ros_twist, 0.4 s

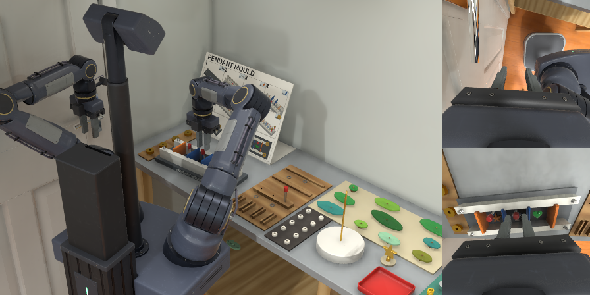R 481 108 88, 0 0 -100, -9 -100 0, 23. L 183 342 213, 0 0 -100, -9 -100 0, 40. Camera -1077 -991 1236, 71 47 -52, 55 -84 0

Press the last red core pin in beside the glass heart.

right_twist: {linear: {x: -0.014, y: -0.115, z: 0.083}, angular: {x: 0.00, y: 0.00, z: 0.00}}
right_gripper: {position: 0.026}
left_twist: {linear: {x: 0.001, y: 0.001, z: 0.000}, angular: {x: 0.00, y: 0.00, z: 0.00}}
left_gripper: {position: 0.040}
